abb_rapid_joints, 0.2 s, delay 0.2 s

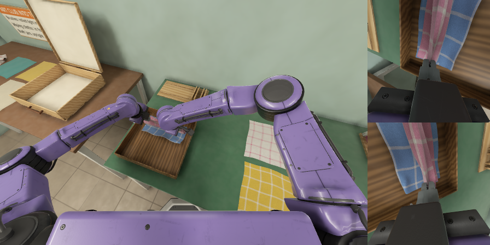R joints 104 1 58 91 -78 -78 46, 503 30 88, 37 -13 -92, 86 -32 39, 3. L joints 57 52 111 103 -99 -81 -37, 567 202 85, 37 -13 -92, -86 32 -40, 2. Torso joints 758. Base. Head 0 55. Camera 122 0 683, 57 0 -82, 0 -100 0
T_ROB_R: MoveAbsJ [103.7,0.8,57.7,90.9,-77.7,-77.6,45.9], vmax, fine, tool0;
T_ROB_R: g_MoveTo 2.6;
T_ROB_L: MoveAbsJ [56.9,52.1,111.3,103.3,-98.8,-81.0,-37.2], vmax, fine, tool0;
T_ROB_L: g_MoveTo 2.4;
Set_torso [757.8];
Set_base [0.0,0.0,0.0];
Set_head [0.0,55.0];

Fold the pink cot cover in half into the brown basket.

T_ROB_R: MoveAbsJ [99.4,6.7,66.1,75.2,-57.2,-82.9,19.5], vmax, fine, tool0;
T_ROB_R: g_MoveTo 3.9;
T_ROB_L: MoveAbsJ [70.1,34.5,108.1,77.7,-76.6,-105.6,-36.0], vmax, fine, tool0;
T_ROB_L: g_MoveTo 3.6;
